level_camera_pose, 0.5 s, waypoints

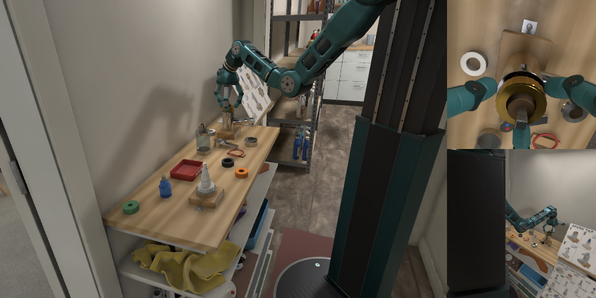R 10 345 1158, 0 100 0, 78 0 -62, 52, tips 0 -35 152, 29 17 152, -30 17 152. Base. Camera 1381, -1 43 90, 100 3 0
R503586540500600500578500438052t500500500i500500500m500500500 B500500500

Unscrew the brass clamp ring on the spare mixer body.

R503586540500600500579500438043t500505500i496498501m504498500
